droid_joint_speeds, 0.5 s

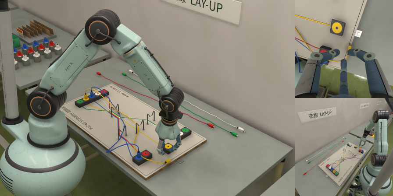R joints 54 28 110 18 44 38, 277 -341 69, 5 14 -99, -27 -95 -15, 25, tips 0 -21 146, 18 10 146, -18 10 146. Torso joints 291. Base. Camera -582 -1177 1044, 57 63 -52, 73 -68 -1

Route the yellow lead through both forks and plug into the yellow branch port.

[0.13, -0.04, 0.21, 0.37, -0.30, 1.01, 0.82, 0.000, 0.000, 0.000, 0.000, 0.000, 0.000, 0.000, 0.000, 0.000, 0.000, 0.000, 0.000, 0.000]
